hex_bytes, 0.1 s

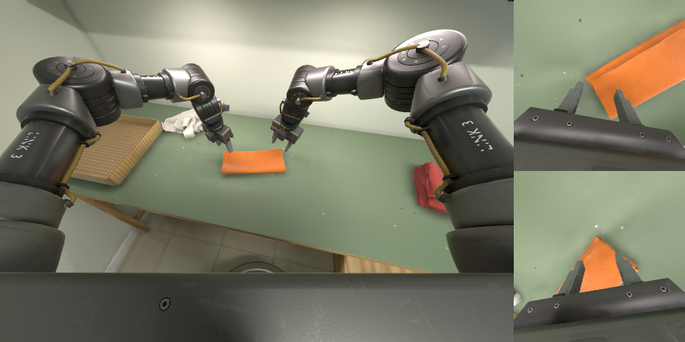R 101 525 513, -12 98 14, 79 18 -59, 56. L -135 525 503, 12 99 11, 79 -2 -61, 56. Base. Head 0 54. Camera 1383, 0 81 58, 100 0 0

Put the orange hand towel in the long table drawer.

7D581C7F480A7F973E7D77DD8127FC7F88057397CE800800800800800
